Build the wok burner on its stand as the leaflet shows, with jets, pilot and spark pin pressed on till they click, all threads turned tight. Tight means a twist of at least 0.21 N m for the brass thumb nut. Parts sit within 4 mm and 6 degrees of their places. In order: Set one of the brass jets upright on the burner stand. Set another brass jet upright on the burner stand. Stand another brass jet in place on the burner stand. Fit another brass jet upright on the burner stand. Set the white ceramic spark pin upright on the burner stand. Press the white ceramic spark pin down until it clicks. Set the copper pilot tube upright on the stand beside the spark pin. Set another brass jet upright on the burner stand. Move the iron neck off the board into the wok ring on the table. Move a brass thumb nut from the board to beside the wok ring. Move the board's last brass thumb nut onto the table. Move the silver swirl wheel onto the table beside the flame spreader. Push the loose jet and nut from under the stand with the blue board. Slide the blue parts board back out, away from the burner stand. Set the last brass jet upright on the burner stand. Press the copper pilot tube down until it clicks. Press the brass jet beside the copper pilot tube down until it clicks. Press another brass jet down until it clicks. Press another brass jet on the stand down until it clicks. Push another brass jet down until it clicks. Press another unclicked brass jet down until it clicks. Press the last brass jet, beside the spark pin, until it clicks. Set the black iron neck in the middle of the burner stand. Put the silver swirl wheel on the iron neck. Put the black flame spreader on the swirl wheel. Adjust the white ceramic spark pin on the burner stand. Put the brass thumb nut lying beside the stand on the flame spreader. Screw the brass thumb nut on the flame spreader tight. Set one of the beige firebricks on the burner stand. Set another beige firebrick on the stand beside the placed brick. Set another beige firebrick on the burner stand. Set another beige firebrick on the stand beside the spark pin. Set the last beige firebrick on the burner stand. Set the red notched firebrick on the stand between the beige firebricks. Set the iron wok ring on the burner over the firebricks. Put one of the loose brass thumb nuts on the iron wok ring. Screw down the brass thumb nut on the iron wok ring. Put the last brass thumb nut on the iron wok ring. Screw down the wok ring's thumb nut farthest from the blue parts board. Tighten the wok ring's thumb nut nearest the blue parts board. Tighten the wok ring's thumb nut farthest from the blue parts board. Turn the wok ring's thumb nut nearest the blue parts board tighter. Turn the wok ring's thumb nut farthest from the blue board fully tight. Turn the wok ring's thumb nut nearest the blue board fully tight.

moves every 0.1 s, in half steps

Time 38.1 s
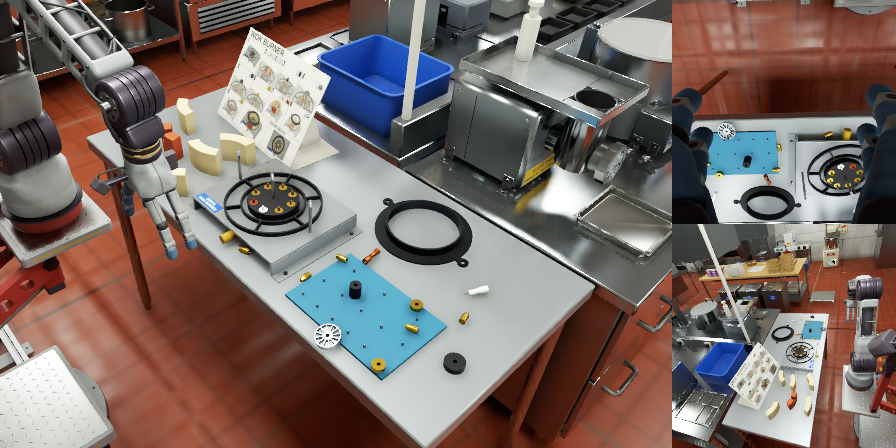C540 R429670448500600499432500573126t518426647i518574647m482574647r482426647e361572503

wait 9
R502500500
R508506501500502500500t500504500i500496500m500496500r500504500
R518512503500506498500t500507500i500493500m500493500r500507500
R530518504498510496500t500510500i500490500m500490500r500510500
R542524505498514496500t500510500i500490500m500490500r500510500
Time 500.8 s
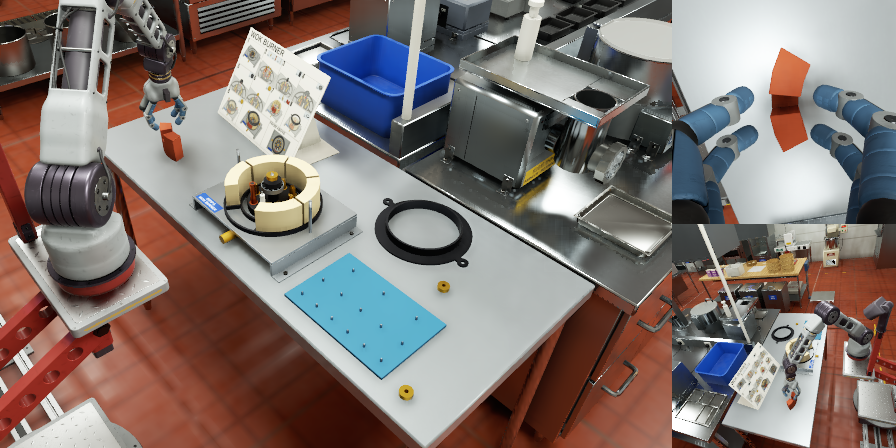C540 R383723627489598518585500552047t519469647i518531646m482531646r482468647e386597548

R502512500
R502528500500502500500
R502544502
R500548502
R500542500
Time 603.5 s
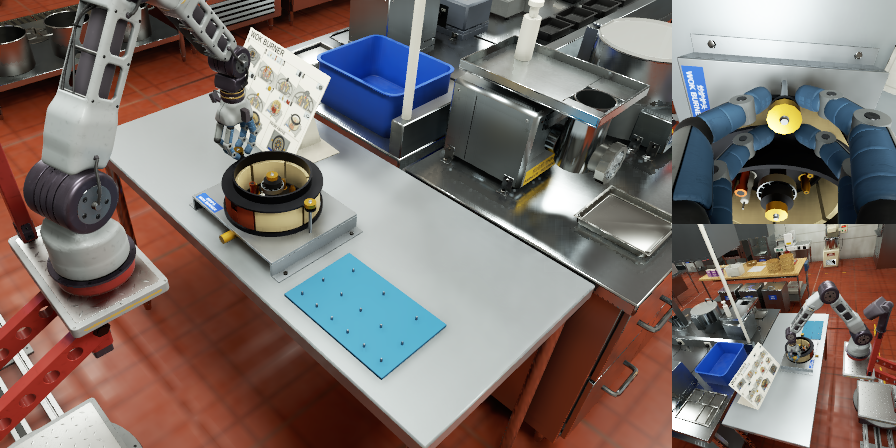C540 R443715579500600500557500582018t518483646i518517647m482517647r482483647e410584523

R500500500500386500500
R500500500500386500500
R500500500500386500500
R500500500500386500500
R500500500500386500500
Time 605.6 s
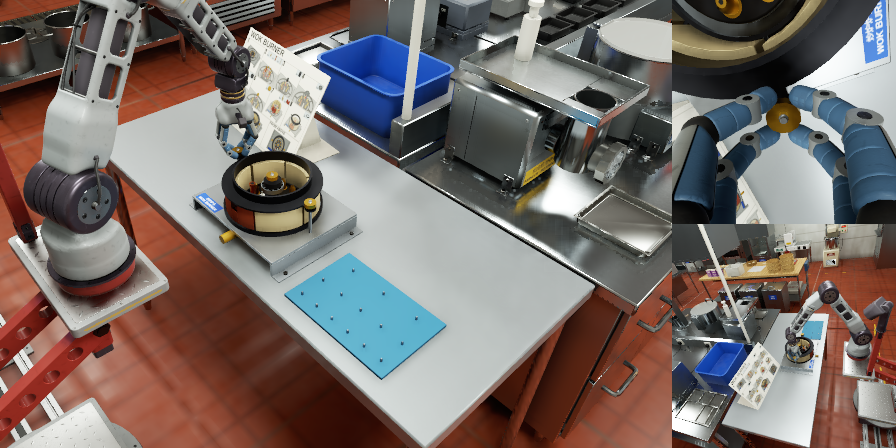C540 R443715579500600500409500458009t518487646i518512647m482511646r482489647e410584523

Rt500508497i500487495m500487495r500513495
Rt500505498i500492497m500493497r500508497
Rt500504499i500493498m500494498r500507498
Rt500504499i500492497m500492497r500508497
R500500500500508500500t500505498r500509496
R500500500500546500500i500491496m500491496
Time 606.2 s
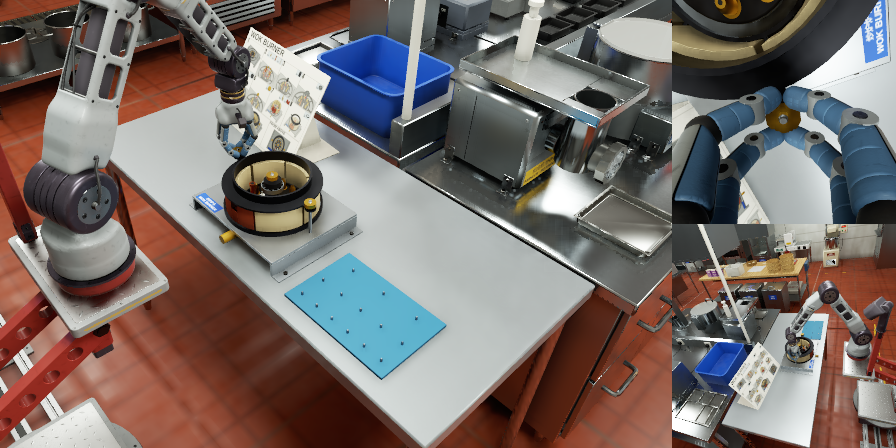C540 R443715579500600500408500460000t519491645i518507645m482507645r482493645e410584523

R500500500500588500500i500492497m500492497r500508497
R500498500500610500500t500504499i500493497r500507497
R500498500500614500500
R500500500500614500500r500508497
R500500500500614500500
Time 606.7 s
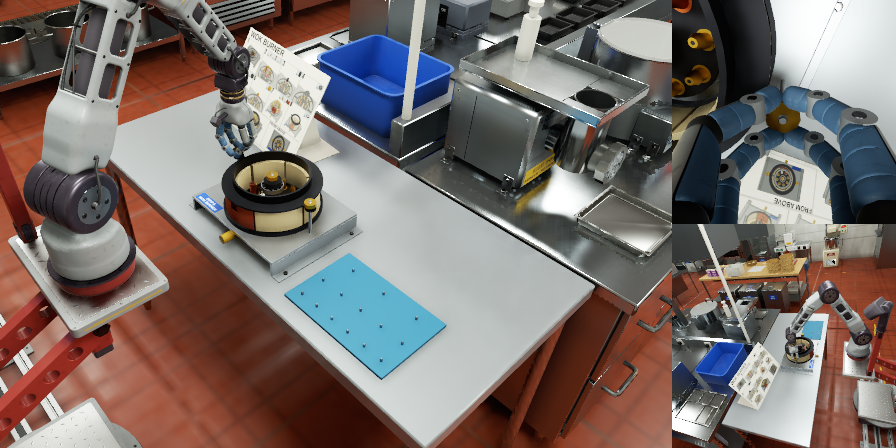C540 R443715579500600500409500541000t519491645i518507645m482507646r482493645e410584523

R500500500498614500500t499503499i500495498m500494498r500506498
R500500498498614500500t499502499i500497499m500496498r500505498
R500500498500614500500t500501500i500498500m500497499r500503499
R500500498500614500500t500501500i500499500m500498499
R500500500500614500500t500499500r500502499
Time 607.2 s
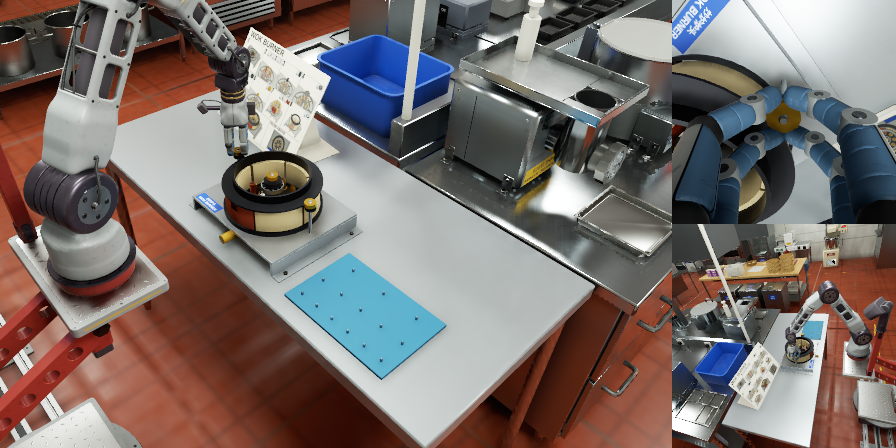C540 R443715579500600500500500600001t519491646i518508646m482508646r482493646e410584523

R500500500500614500500t499500500i500499500m500500499r500500499
R498500500500614500500m500498500r500501500
R498500498500616500500
R500500500500616500500m500498500
R500500500500614500500
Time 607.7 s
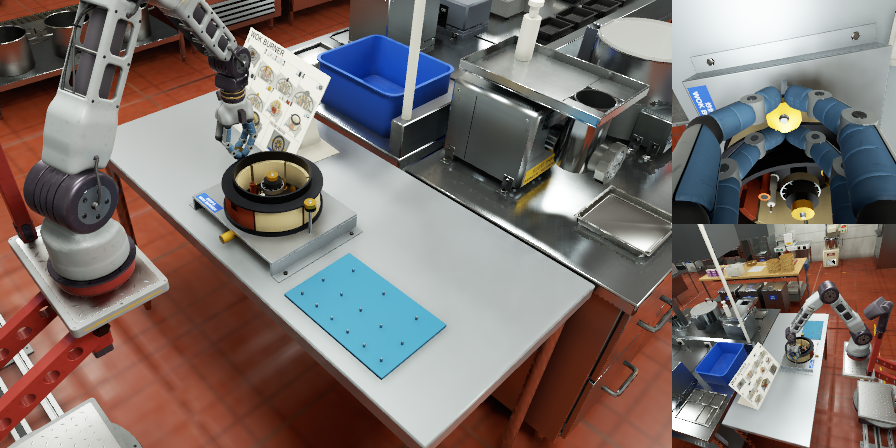C540 R443715579500600500587500549002t518491646i518508646m482508647r482493646e410584523

R500500500500614500500
R498500500500614500500
R498500500500614500500
R500500500500614500500
R500500500500614500500t500499500
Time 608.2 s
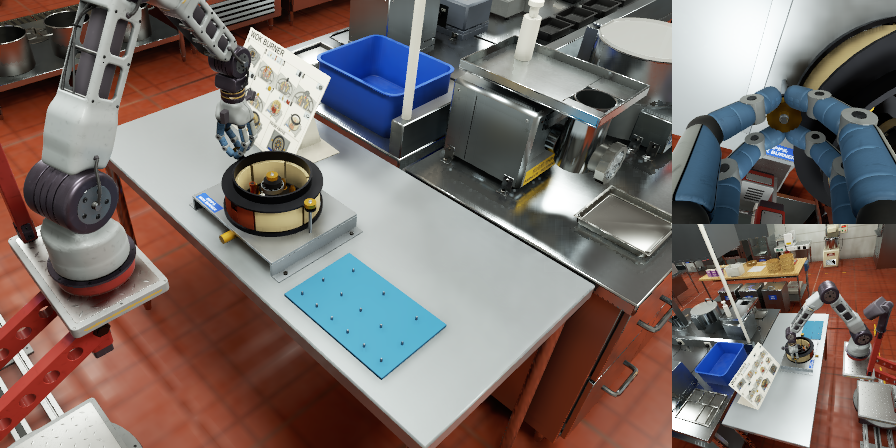C540 R443715579500600500591500458002t518491646i518508647m482508646r482493646e410584523

R500500500498614500500
R500500500498614500500
R500500500500614500500i500499500r499500500
R500500500500614500500
R500500502500606500500
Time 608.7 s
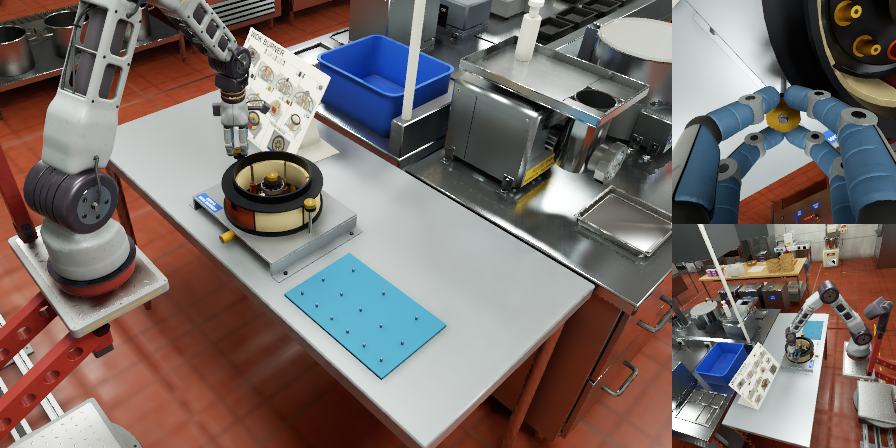C540 R443715579500600500498500400003t518490646i518508647m482508646r482492647e410584523

R500500502500568500500
Rt500501500i500500499m500501499r500499499
R500500500500504500500
Rr500499500
hold
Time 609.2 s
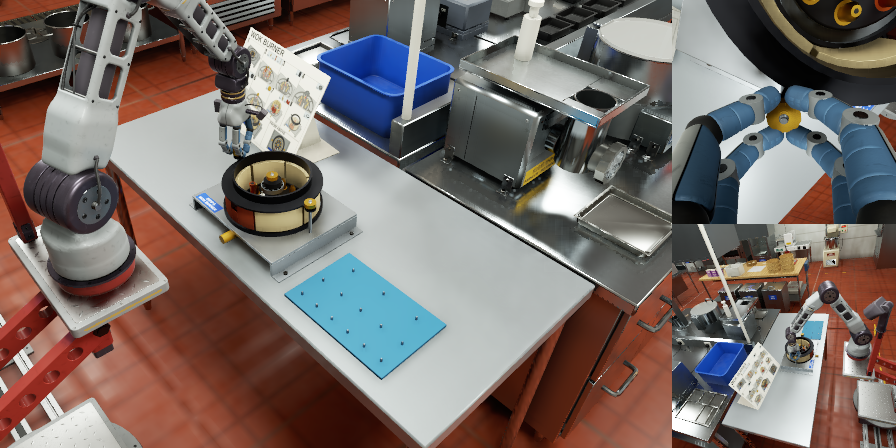C540 R443715579500600500469500405003t519490646i518509646m482509646r482492646e410584523

Rm500499500r500501500
Rt500499500i500501500m500501500r500498500
Rt500495500i500505500m500505500r500494500
Rt500493501i500508501m500507501r500492501
Rm500507501r500492501
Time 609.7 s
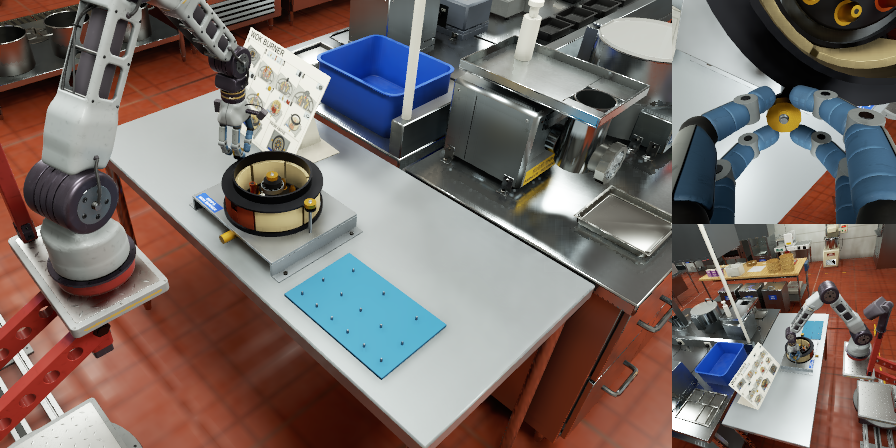C540 R443715579500600500469500405013t519485647i518514646m482514646r482486646e410584523

Rt500497500i500506501r500494501
Ri500502500r500498500
hold
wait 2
R500500500500492500500
R500500500500454500500
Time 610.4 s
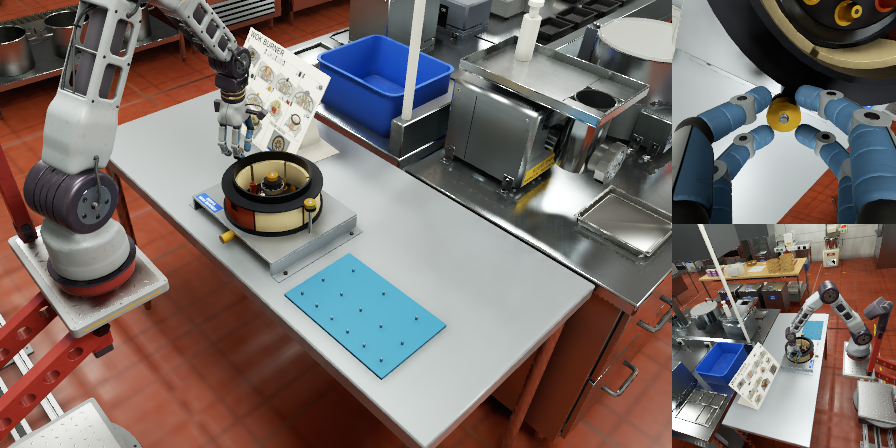C540 R443715579500600500471500404018t519483646i518517647m482517647r482483647e410584523

R500500500500410500500
R500500500500390500500
R500500500500386500500
R500500500500384500500
R500500500502384500500
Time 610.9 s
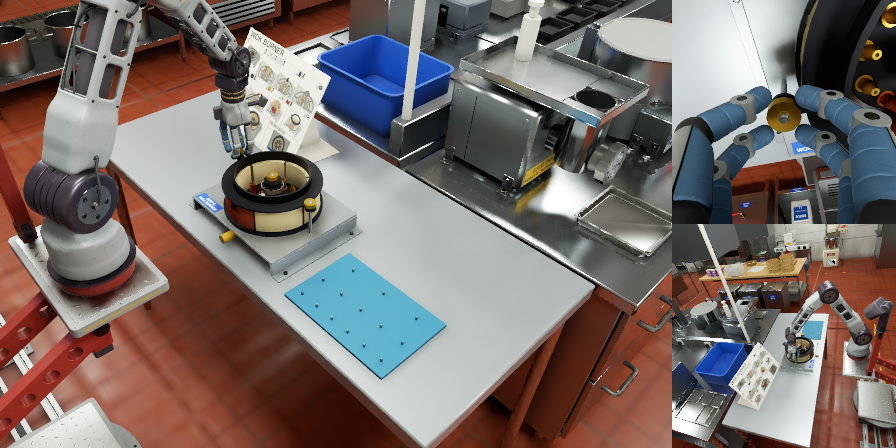C540 R443715579500600500561500421018t519483646i518517647m482517647r482483647e410584523

R500500500502386500500
R500500500500386500500
R500500500500384500500
R500500500500384500500
R500500500500386500500
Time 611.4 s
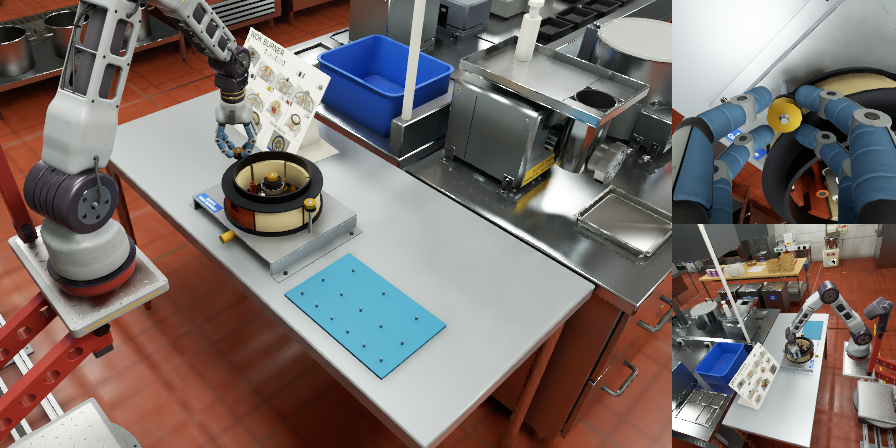C540 R443715579500600500599500514018t519483646i518517647m482517647r482483647e410584523

R500500500500386500500
R500500500500386502500
R500500500500384502500
R500500500500384500500
R500500500502386500500
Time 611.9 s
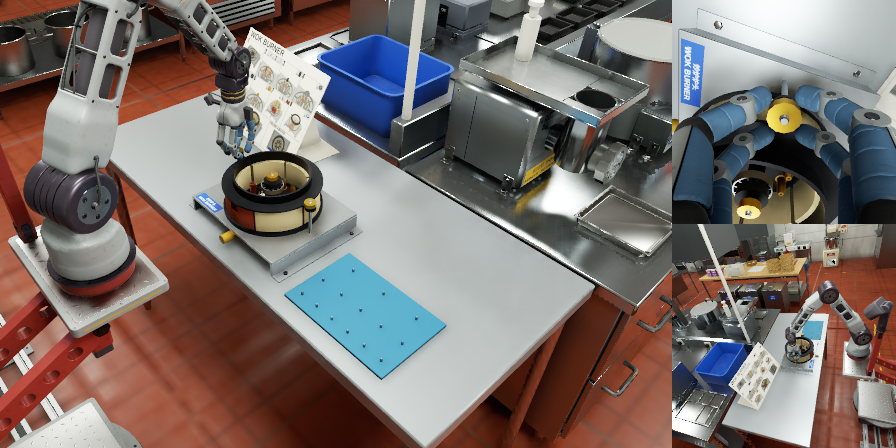C540 R443715579500600500536500593018t519483646i518517647m482517647r482483647e410584523

R500500500500386500500
R500500500500384500500
R500500500500384500500
R500500500500386500500
R500500500500386500500
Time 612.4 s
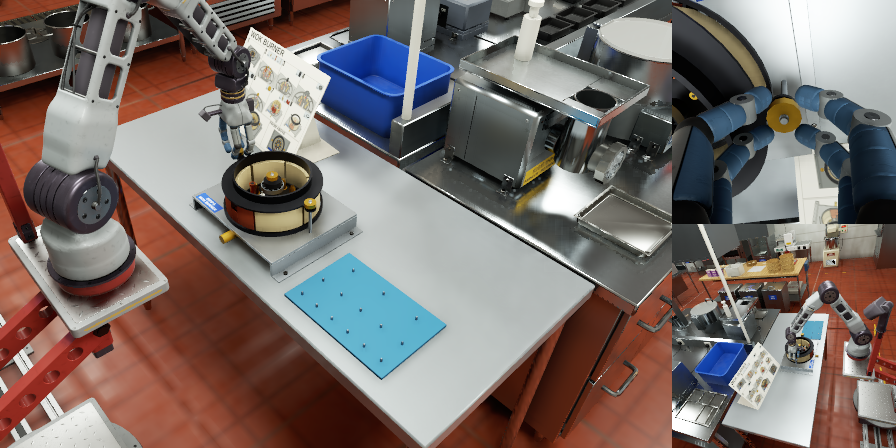C540 R443715579500600500436500577018t519483646i518517647m482517647r482483647e410584523

R500500500500384500500
R500500500500384500500
R500500500500386500500
R500500500500386500500
R500500500500392500500
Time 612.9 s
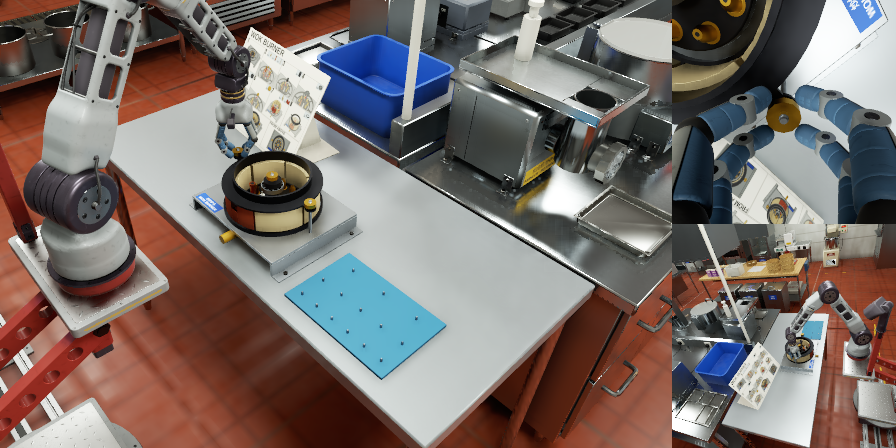C540 R443715579500600500402500482018t519483646i518517647m482517647r482483647e410584523

R500500500500432500500
R500500500500474500500
hold
hold
Rt500501500i500498500m500498500r500502500
Rt500505500i500495500m500495500r500505500
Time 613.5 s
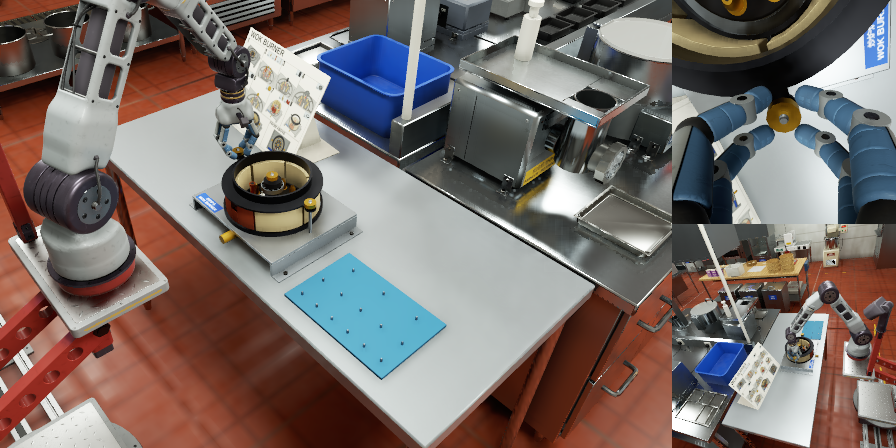C540 R443715579500600500412500453017t519484646i518516647m482516647r482484647e410584523

Ri500495500r500505500
Rt500505500i500495500m500495500r500505500
Rt500505500i500494500m500495500r500505500
Rt500505500i500494500m500495500r500505500
Rt500505500i500494500m500495500r500506500
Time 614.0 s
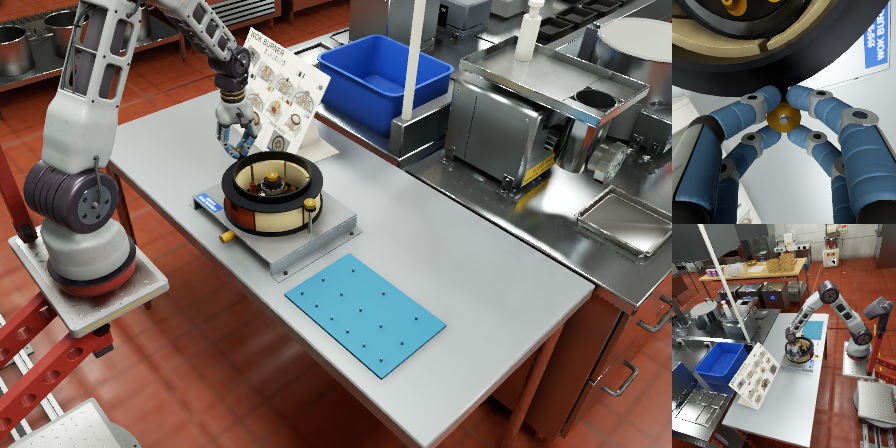C540 R443715579500600500412500453003t519491647i518510647m482510647r482490647e410584523

Rt500505500i500494500m500494500r500506500
Rt500509496i500486494m500487494r500513494
Rt500518491i500474485m500475486r500526486
Rt499524486i500465477m500466478r500534478
Rm500469480r500531480
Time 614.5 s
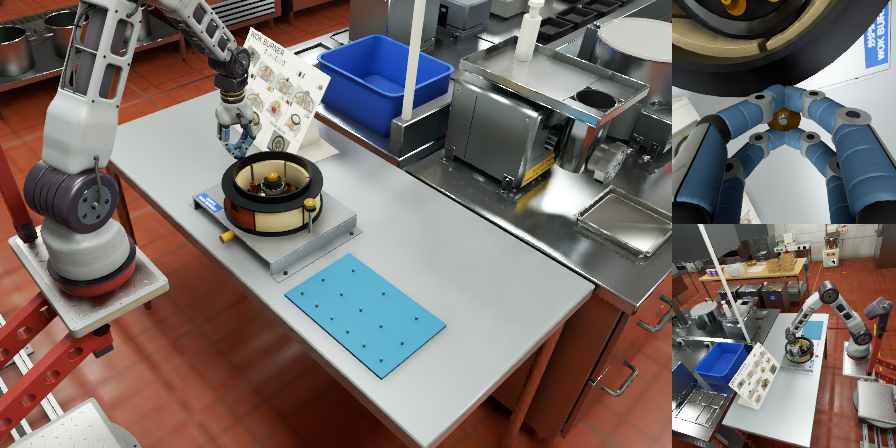C540 R443715579500600500412500453000t520497645i518504646m482503645r482497645e410584524

R500498500500508500500t498517490i500473483m500474484r500525484
R500498500500542500500t498518489i500471482m500474483r500527483
R502498500500580500500t498513493i500478488m500481489r500520489
R502498500500598500500t498514492i500476486m500479488r500521487
R502498500500602500500t498516491i500473484m500476486r500524485
